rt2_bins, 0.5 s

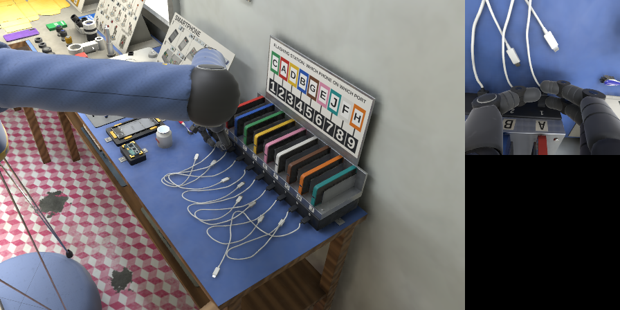R 768 -239 25, 21 7 -98, -7 100 6, 3, tips 0 -14 158, 15 5 159, -15 16 161. Base. Camera 107 -1206 1001, 45 60 -66, 81 -59 1

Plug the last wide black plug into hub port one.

0 129 129 126 131 123 125 255 128 128 128 128 128 128 128 128 128 128 128 128
